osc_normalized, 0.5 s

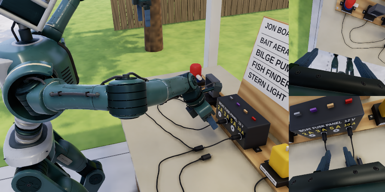R 596 -262 935, 50 -1 -87, -2 -100 0, 38. L 501 208 1212, 0 0 -100, 0 -100 0, 110. Base. Camera 186 -929 1496, 21 84 -50, 96 -28 -7

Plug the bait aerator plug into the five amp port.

[-0.440, -0.395, -0.058, 0.009, -0.001, 0.101, 0.30, 0.000, 0.000, 0.000, 0.000, 0.000, 0.000, -1.00, 0.000, 0.000, 0.000]
